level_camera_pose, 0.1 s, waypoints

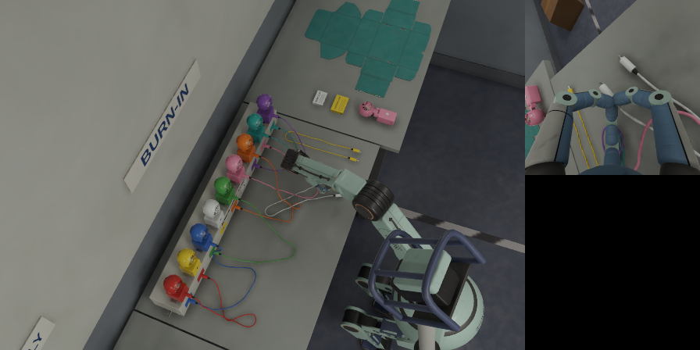R 188 1826 950, 60 80 8, -79 60 -11, 1, tips 0 -6 130, 9 4 133, -8 4 133. Base. Camera 1868, -4 88 47, 100 4 0
R547956488560580508421560489001t500500500i500500500m500500500 B500500500

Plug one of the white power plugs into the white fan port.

R547949488560580508421560489000t500506496i487494490m514493488
